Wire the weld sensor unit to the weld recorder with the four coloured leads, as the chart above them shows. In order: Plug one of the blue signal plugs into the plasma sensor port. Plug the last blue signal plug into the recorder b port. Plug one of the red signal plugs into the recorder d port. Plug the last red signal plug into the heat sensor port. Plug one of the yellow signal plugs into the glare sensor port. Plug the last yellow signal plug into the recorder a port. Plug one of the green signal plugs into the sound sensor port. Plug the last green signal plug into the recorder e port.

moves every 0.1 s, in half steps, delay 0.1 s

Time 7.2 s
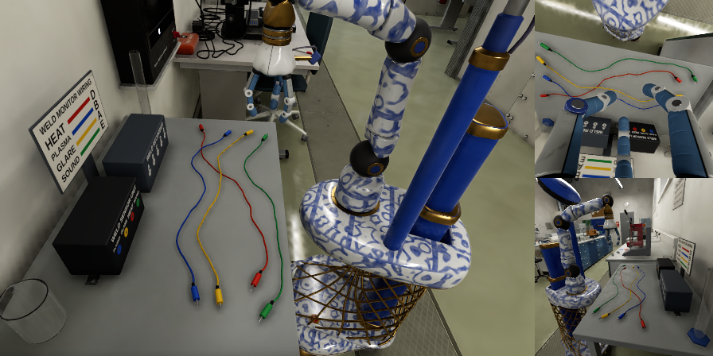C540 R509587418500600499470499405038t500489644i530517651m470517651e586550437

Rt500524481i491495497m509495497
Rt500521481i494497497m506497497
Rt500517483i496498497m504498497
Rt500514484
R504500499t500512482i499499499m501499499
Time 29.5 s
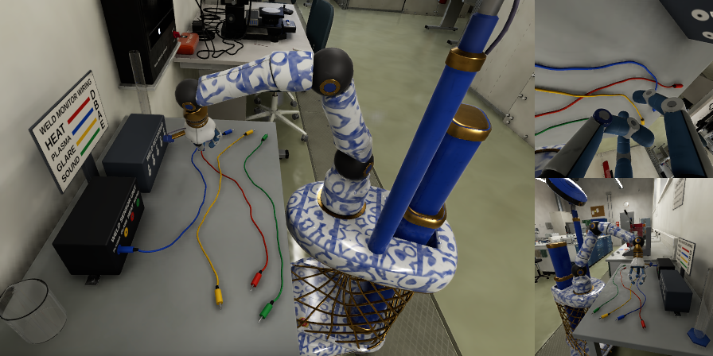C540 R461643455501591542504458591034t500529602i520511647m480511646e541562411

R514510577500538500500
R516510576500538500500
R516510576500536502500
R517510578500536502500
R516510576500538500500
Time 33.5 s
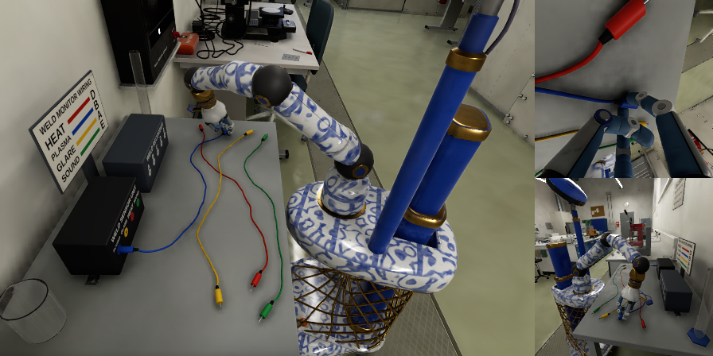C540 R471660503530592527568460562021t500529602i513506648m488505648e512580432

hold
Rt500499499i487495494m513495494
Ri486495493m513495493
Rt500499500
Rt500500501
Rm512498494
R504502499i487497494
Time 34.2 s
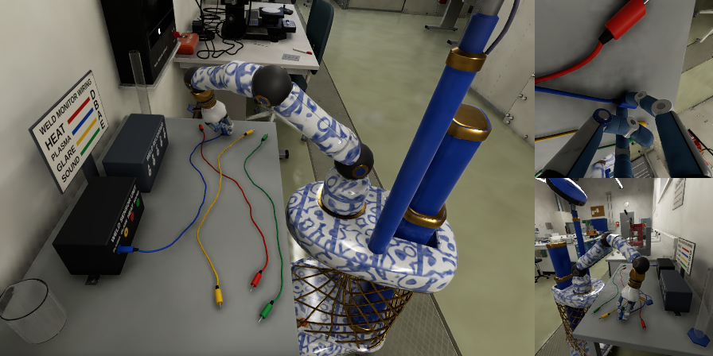C540 R471660503530592527568460562019t500528602i512504648m488503647e512580432

hold
hold
hold
R504490497500492500500
R504478497500484500500
R504472497500482502500
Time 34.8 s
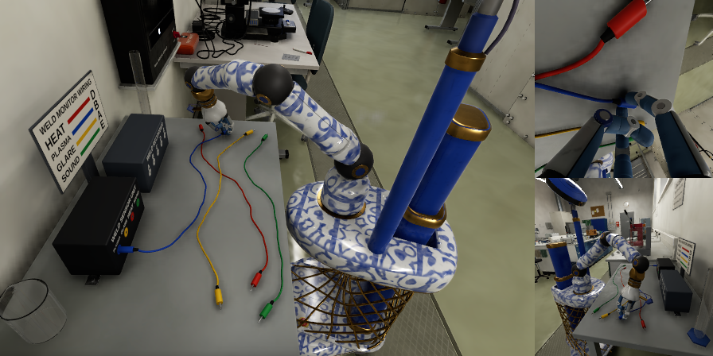C540 R471658503529592528565460565020t500528602i512504647m488503647e513579431

R506474497500484500500
R504486497500490500500
R502496500
hold
hold
R503498495500498500500
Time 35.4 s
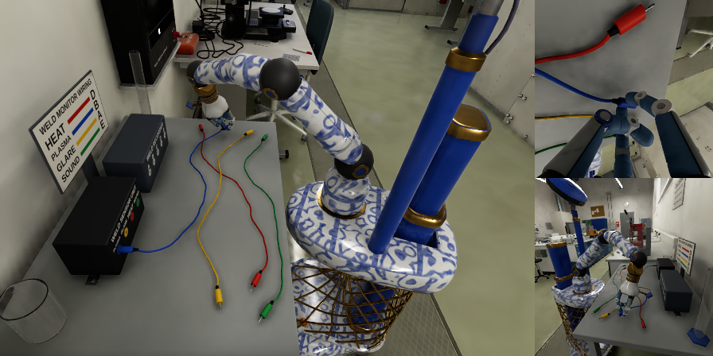C540 R471654503525592531559460571019t500528602i512504647m488503647e517575430

R502494487500494500500
R497484474500484500500
R495474462500472500500e512492475
R495468452500466500500e521484472
R495466450502464500500
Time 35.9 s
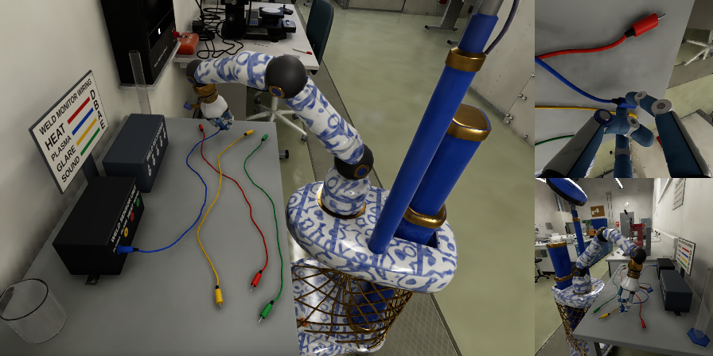C540 R469650497520592534546460579020t500528602i512504647m488503647e523570425

R495466450500464500500
R493466450500464500500
R493472450500462500500
R493478450500462500500
R492486449500464500500
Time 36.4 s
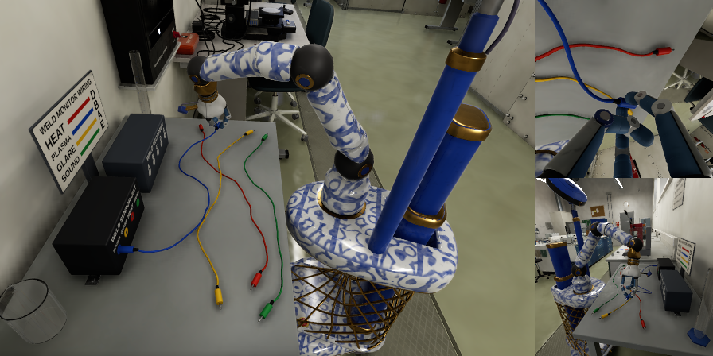C540 R466641483506592540516460590019t500528602i512504647m488503647e536561421

R492494447500464500500
R492498447500464500500
R490498449500464500500
R491500451500462500500
R491500451500462500500
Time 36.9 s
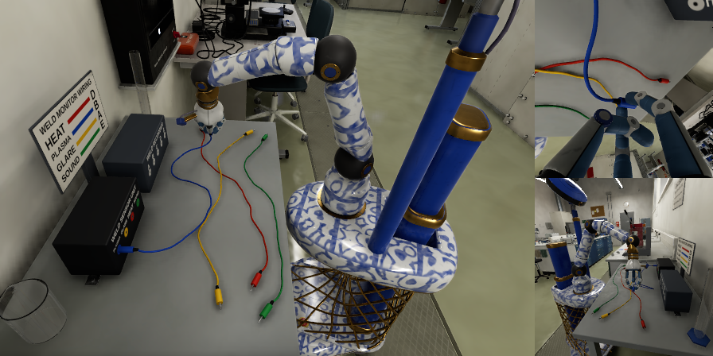C540 R463639471494591540487459590020t500528602i512504647m488503647e544558421

R491500451500464500500
R491500451498464500500
R489500453498462500500
R490500455500462500500
R488500456500464500500
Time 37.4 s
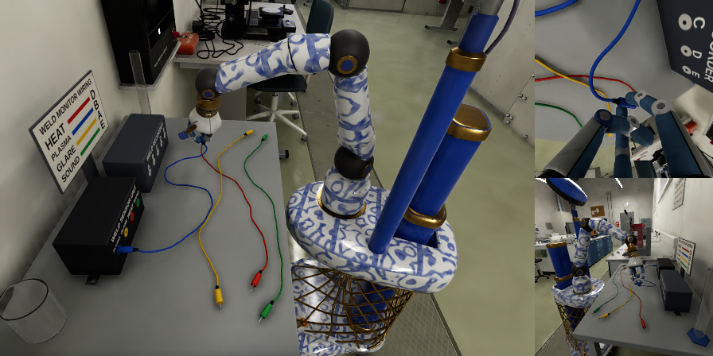C540 R459640457480591535455460580019t500528602i512504647m488503647e550555422

R488500456500464500500
R488500457500462500500
R486500458498462500500
R486500458498464500500
R484500460500464500500
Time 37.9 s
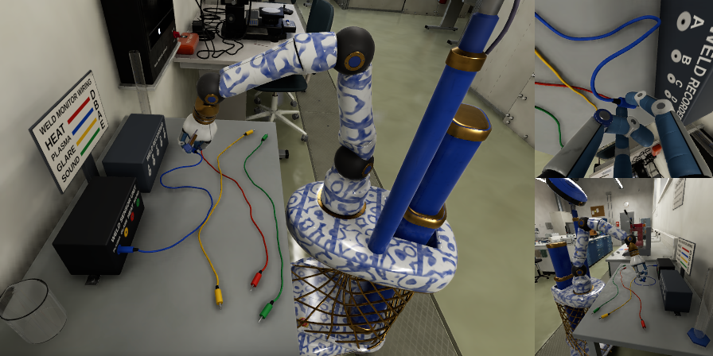C540 R453640444468591525428459556020t500528602i512504647m488503647e553554424

R485502464500462500500
R482506471500462500500
R478512482498464500500
R476518492498464502500
R474522501500462502500
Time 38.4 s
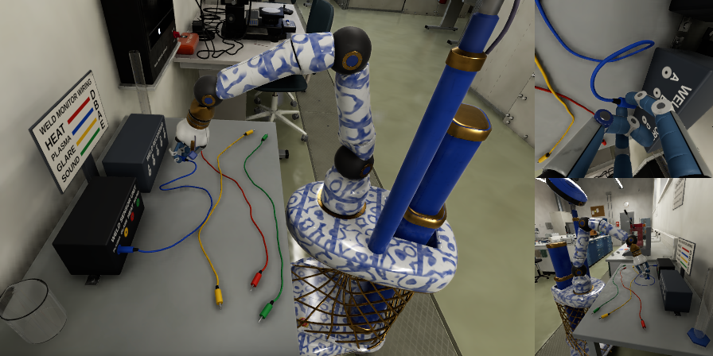C540 R447642436461591512413460528019t500528602i512504647m488503647e549555425

R474522503500462500500
R474522503498466500500
R478520504498470500500
R486512503500478502500
R494506499500488502500
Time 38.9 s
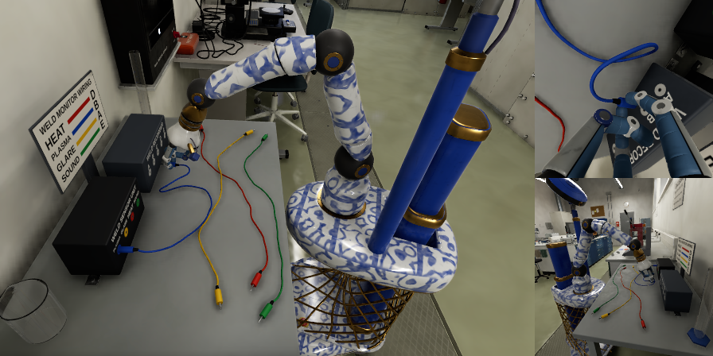C540 R439647437459591499409459499020t500528602i512504647m488503647e542558429

hold
R502500500
hold
hold
hold
